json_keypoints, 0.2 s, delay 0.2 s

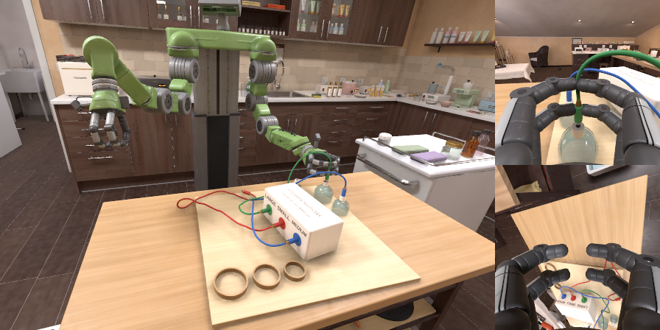R 633 -464 226, 40 2 -92, -89 24 -38, 21, tips 19 -18 130, 18 18 130, -18 18 131, -18 -18 131. L 736 184 132, 99 -15 3, -15 -99 -2, 0, tips 19 6 131, 18 -7 133, -18 -9 130, -18 12 130. Base. Camera 1339 -356 479, -85 34 -41, 35 94 5
{"right": {"points": [585.4, -466.4, 335.9, 651.3, -468.7, 233.6, 615.1, -459.0, 218.1], "thumb": [18.7, -18.2, 130.2], "index": [18.4, 18.4, 130.3], "middle": [-18.4, 18.1, 130.6], "ring": [-18.4, -18.0, 130.6]}, "left": {"points": [617.2, 202.1, 128.8, 734.3, 174.1, 132.0, 737.3, 193.8, 132.5], "thumb": [18.6, 6.1, 130.6], "index": [18.4, -7.4, 133.3], "middle": [-18.4, -8.6, 130.2], "ring": [-18.4, 12.4, 129.8]}, "base": [0.0, 0.0, 0.000]}

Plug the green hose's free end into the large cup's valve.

{"right": {"points": [585.2, -466.4, 335.9, 651.2, -468.8, 233.7, 614.7, -459.0, 218.0], "thumb": [18.4, -19.0, 130.6], "index": [18.4, 18.7, 130.3], "middle": [-18.4, 18.0, 130.6], "ring": [-18.4, -17.9, 130.6]}, "left": {"points": [616.6, 201.9, 106.1, 733.7, 173.7, 108.6, 736.7, 193.7, 109.1], "thumb": [18.7, -18.2, 108.7], "index": [18.4, 28.6, 93.3], "middle": [-18.4, 26.4, 97.8], "ring": [-18.4, -21.5, 99.5]}, "base": [-0.2, -0.1, 0.000]}
